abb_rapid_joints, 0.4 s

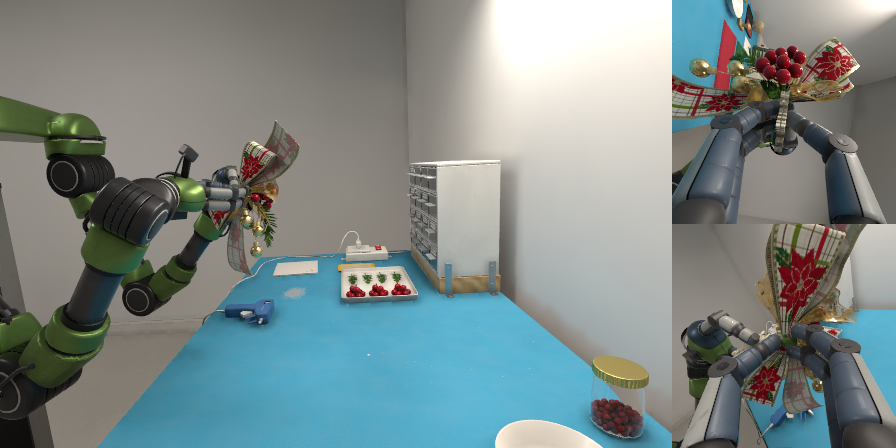R joints 10 28 116 -76 90 -107, 597 -80 317, 60 80 -8, 74 -59 -31, 5, tips 0 -12 145, 12 14 148, -12 6 145. L joints -7 17 123 93 -41 133, 578 -29 316, 42 -91 -5, 10 -1 99, 1, tips 0 8 144, 12 -10 146, -12 -10 147. Torso joints 425. Camera 808 -790 364, -3 99 -17, 100 2 -6
T_ROB_R: MoveAbsJ [10.2,28.5,116.4,-76.1,89.8,-107.3], vmax, fine, tool0;
T_ROB_R: g_MoveTo 4.8;
T_ROB_R: Set_thumb [0.0,-11.6,145.0];
T_ROB_R: Set_index [11.5,14.2,147.9];
T_ROB_R: Set_middle [-11.5,6.4,145.0];
T_ROB_L: MoveAbsJ [-6.8,17.2,122.7,92.6,-40.6,132.6], vmax, fine, tool0;
T_ROB_L: g_MoveTo 0.6;
T_ROB_L: Set_thumb [0.0,8.0,144.0];
T_ROB_L: Set_index [11.5,-9.6,146.2];
T_ROB_L: Set_middle [-11.5,-9.8,146.6];
Set_torso [425.4];

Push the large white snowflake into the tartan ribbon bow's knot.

T_ROB_R: MoveAbsJ [10.2,28.4,116.5,-76.2,89.8,-107.4], vmax, fine, tool0;
T_ROB_R: g_MoveTo 5.6;
T_ROB_R: Set_thumb [0.0,-11.4,144.6];
T_ROB_R: Set_index [11.5,10.6,145.7];
T_ROB_R: Set_middle [-11.5,10.3,146.4];
T_ROB_L: MoveAbsJ [-6.8,17.2,122.8,92.7,-40.5,132.5], vmax, fine, tool0;
T_ROB_L: g_MoveTo 0.0;
T_ROB_L: Set_thumb [0.0,-21.9,124.0];
T_ROB_L: Set_index [11.5,16.0,132.4];
T_ROB_L: Set_middle [-11.5,16.4,132.1];
